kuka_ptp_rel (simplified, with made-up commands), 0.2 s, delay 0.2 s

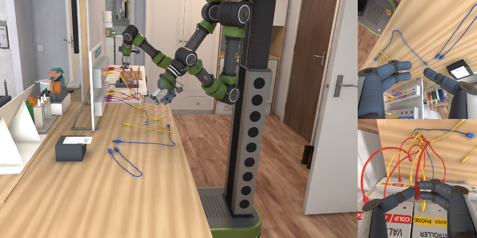R joints -3 25 105 -44 -109 -118, 603 -273 1078, 12 -2 -99, -18 98 -4, 5, tips 0 -12 128, 12 10 130, -12 10 131. L joints 34 -6 136 11 -88 -162, 422 366 1036, 22 -26 -94, 76 64 0, 21, tips 0 20 130, 12 -18 130, -12 -18 131. Torso joints 688. Base. Camera 529 1759 1429, -13 -94 -31, -99 12 5

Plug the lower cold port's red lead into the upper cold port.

R: PTP_REL {A1 0.30, A2 1.61, A3 -4.12, A4 0.50, A5 0.99, A6 1.68}
R: GRIP(0.0)
L: PTP_REL {A1 0.07, A2 -0.07, A3 0.12, A4 0.06, A5 -0.02, A6 -0.04}
L: GRIP(21.3)
